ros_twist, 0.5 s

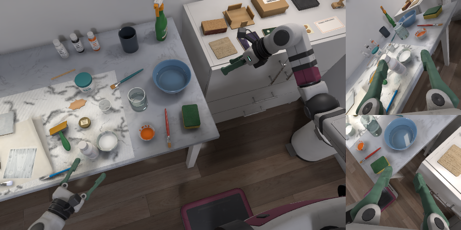R 585 -102 196, 27 50 -82, 55 -78 -30, 52. L 381 460 119, 74 -59 -31, -67 -67 -32, 80. Camera 169 231 868, 39 -11 -91, -28 -96 -1

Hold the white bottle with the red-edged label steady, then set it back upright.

right_twist: {linear: {x: 0.012, y: 0.065, z: 0.044}, angular: {x: -0.11, y: 0.24, z: -0.14}}
right_gripper: {position: 0.052}
left_twist: {linear: {x: 0.026, y: 0.042, z: -0.055}, angular: {x: -0.47, y: 0.04, z: 0.50}}
left_gripper: {position: 0.080}
